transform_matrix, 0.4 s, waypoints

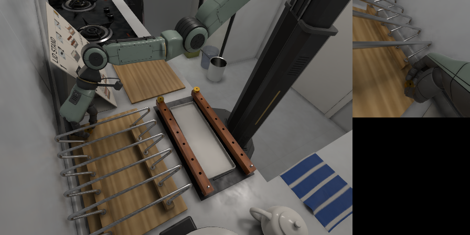R 690 443 31, 0 0 -100, 49 87 0, 16, tips 20 39 148, 32 75 150, 8 74 149, -13 50 70. Base. Camera 399 814 620, -4 -62 -79, -99 -6 9
matrix: -0.873 0.488 -0.001 0.690 0.488 0.873 -0.001 0.443 0.000 -0.001 -1.000 0.031; gripper: 0.016; thumb: 0.020 0.039 0.148; index: 0.032 0.075 0.150; middle: 0.008 0.074 0.149; ring: -0.013 0.050 0.070
base: 0.000 0.000 0.000

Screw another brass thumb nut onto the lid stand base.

matrix: -0.873 0.488 -0.001 0.690 0.488 0.873 -0.001 0.443 0.000 -0.001 -1.000 0.034; gripper: 0.001; thumb: 0.022 0.061 0.141; index: 0.029 0.062 0.146; middle: 0.007 0.065 0.145; ring: -0.013 0.051 0.068
